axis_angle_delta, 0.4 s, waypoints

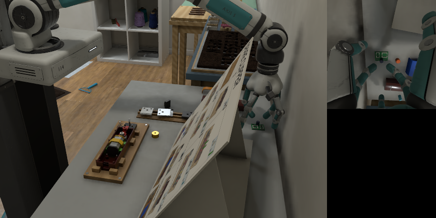R 755 130 844, 0 0 -100, -75 66 0, 117, tips 0 -63 147, 112 -36 129, 12 17 147, -68 94 130, -19 -6 147. Base. Camera 770 -791 1364, -30 81 -50, 94 34 0

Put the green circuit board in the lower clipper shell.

position: -0.1 0.0 -2.1; rotation: 0.55 -0.84 0.00 0.1; gripper: 11.7; thumb: 0.0 0.0 0.0; index: 0.0 0.0 0.1; middle: 0.0 0.0 0.0; ring: -0.1 0.1 -0.1; little: -0.1 0.0 0.0
base: 0.0 0.0 0.0
